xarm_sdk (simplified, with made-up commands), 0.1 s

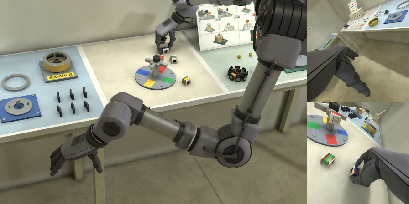R 371 -593 25, 0 1 -100, 89 45 0, 15, tips 15 25 124, 22 67 126, 5 43 74, -11 40 66, -27 38 59. L 518 346 188, 0 0 -100, -100 0 0, 96, tips 15 12 123, 26 -105 124, 5 -106 125, -16 -106 122, -40 -102 103. Base. Camera 248 1218 1131, 7 -78 -62, -99 -13 5
right.set_servo_cartesian([371.1, -592.7, 24.5, 179.8, -0.2, 116.9])
right.set_gripper_position(133)
right.move_thumb(15.0, 25.3, 124.4)
right.move_index(22.3, 67.4, 125.7)
right.move_middle(5.0, 43.2, 73.9)
right.move_ring(-11.3, 40.3, 66.0)
right.move_little(-27.0, 37.5, 59.3)
left.set_servo_cartesian([518.1, 345.8, 187.8, -180.0, 0.0, -90.0])
left.set_gripper_position(850)
left.move_thumb(15.0, 12.0, 123.1)
left.move_index(25.9, -105.4, 124.4)
left.move_middle(5.0, -106.2, 125.3)
left.move_ring(-16.1, -106.3, 121.7)
left.move_little(-39.7, -102.0, 103.2)
base.move(0.0, 0.0, 0.0)

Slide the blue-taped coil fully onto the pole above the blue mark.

right.set_servo_cartesian([371.1, -592.8, 21.7, 179.9, -0.1, 116.9])
right.set_gripper_position(79)
right.move_thumb(15.0, 29.6, 124.4)
right.move_index(22.3, 62.5, 125.7)
right.move_middle(5.0, 43.2, 74.0)
right.move_ring(-11.3, 40.2, 66.1)
right.move_little(-27.2, 37.2, 59.1)
left.set_servo_cartesian([518.0, 345.6, 187.7, -180.0, 0.0, -90.0])
base.move(0.0, -0.1, 0.0)
